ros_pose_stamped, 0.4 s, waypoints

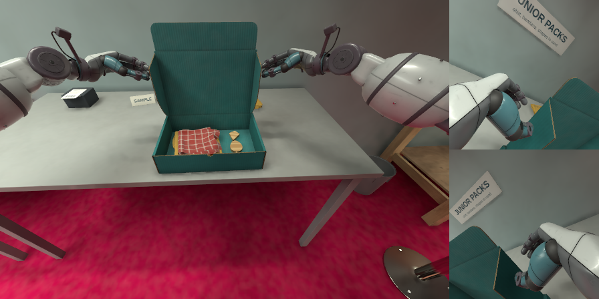R 912 -223 274, 19 89 -42, 98 -20 2, 45, tips 21 24 153, 30 90 154, 6 91 154. L 923 222 274, 15 -90 -41, -99 -15 -3, 45, tips 22 -25 153, 30 -90 155, 6 -91 155. Base. Head -5 42. Camera 247 -8 491, 74 -7 -67, -9 -100 0
right_pose: {position: {x: 0.9121, y: -0.2227, z: 0.2737}, orientation: {x: -0.650, y: -0.537, z: -0.423, w: 0.334}}
right_gripper: {position: 0.0454}
right_thumb: {thumb_x: 0.0213, thumb_y: 0.0244, thumb_z: 0.1526}
right_index: {index_x: 0.0301, index_y: 0.0898, index_z: 0.1542}
right_middle: {middle_x: 0.0063, middle_y: 0.0905, middle_z: 0.1541}
left_pose: {position: {x: 0.9228, y: 0.2220, z: 0.2743}, orientation: {x: 0.632, y: -0.554, z: 0.421, w: 0.341}}
left_gripper: {position: 0.0453}
left_thumb: {thumb_x: 0.0216, thumb_y: -0.0247, thumb_z: 0.1531}
left_index: {index_x: 0.0301, index_y: -0.0902, index_z: 0.1548}
left_middle: {middle_x: 0.0062, middle_y: -0.0905, middle_z: 0.1547}
base: {forward: 0.0000, left: 0.0000, turn_left: 0.000}
head: {pan: -0.089, tilt: 0.734}

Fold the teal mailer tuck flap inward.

right_pose: {position: {x: 0.9129, y: -0.2357, z: 0.2742}, orientation: {x: -0.649, y: -0.537, z: -0.423, w: 0.334}}
right_gripper: {position: 0.0444}
right_thumb: {thumb_x: 0.0212, thumb_y: 0.0254, thumb_z: 0.1533}
right_middle: {middle_x: 0.0064, middle_y: 0.0913, middle_z: 0.1542}
left_pose: {position: {x: 0.9241, y: 0.2349, z: 0.2743}, orientation: {x: 0.634, y: -0.551, z: 0.423, w: 0.339}}
left_gripper: {position: 0.0451}
left_thumb: {thumb_x: 0.0215, thumb_y: -0.0258, thumb_z: 0.1531}
left_index: {index_x: 0.0301, index_y: -0.0900, index_z: 0.1548}
left_middle: {middle_x: 0.0063, middle_y: -0.0915, middle_z: 0.1546}
base: {forward: 0.0001, left: 0.0000, turn_left: 0.000}
head: {pan: -0.090, tilt: 0.732}
